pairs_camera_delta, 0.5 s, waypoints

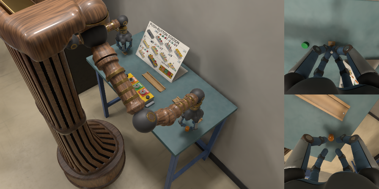R 299 182 1610, -1 62 78, 32 74 -59, 46, tips 0 -33 179, 33 0 179, 0 33 179, -32 0 179. L -146 -377 2111, 0 62 79, 8 -78 62, 8, tips 0 13 179, 13 0 179, 0 -14 179, -15 0 179. Base. Camera 1458, 1 -62 -78

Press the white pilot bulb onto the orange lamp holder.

R: position x=+0 y=+0 z=+0 grip=+1 thumb thumb_x=+0 thumb_y=+0 thumb_z=+0 index index_x=+0 index_y=+0 index_z=+0 middle middle_x=+0 middle_y=+0 middle_z=+0 ring ring_x=+0 ring_y=+0 ring_z=+0 | L: position x=+13 y=+29 z=-92 rotation rx=+0.1 ry=+0.0 rz=+0.6 grip=-8 thumb thumb_x=+0 thumb_y=-9 thumb_z=-5 index index_x=-14 index_y=+0 index_z=-8 middle middle_x=+0 middle_y=+15 middle_z=-8 ring ring_x=+15 ring_y=-1 ring_z=-8
